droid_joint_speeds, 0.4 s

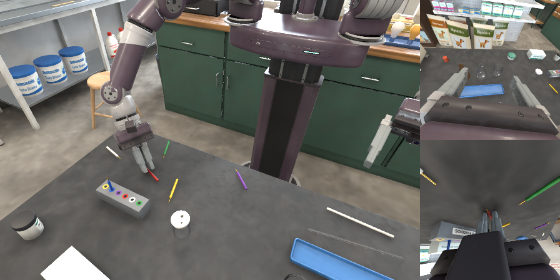R joints 20 81 6 58 49 44 57, 581 -253 18, 22 48 -85, -90 44 1, 11. L joints 25 9 62 82 -52 -41 -158, 560 294 249, 85 -17 -49, -22 -98 -4, 94. Torso joints 839. Camera 941 133 542, -68 -34 -65, -46 89 1

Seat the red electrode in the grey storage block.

[0.08, 0.07, 0.02, -0.07, 0.17, 0.14, -0.20, 1.00, 0.00, 0.00, 0.00, 0.00, 0.00, 0.00, 0.00, 0.00, 0.000]
